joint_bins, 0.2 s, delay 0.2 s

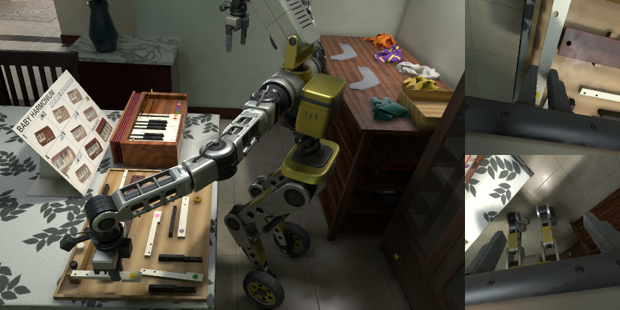R joints 140 40 -109 103 -50 97 -121, 370 -162 334, 0 0 -100, 0 -100 0, 110. L joints 86 97 -96 36 -82 84 -31, 152 781 81, 0 0 -100, 51 -86 0, 15. Torso joints 331. Base. Camera -300 1083 824, 37 -71 -60, -86 -50 6

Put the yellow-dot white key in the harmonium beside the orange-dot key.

128 128 128 128 128 128 128 255 138 140 143 180 119 152 166 1 129 128 128 128
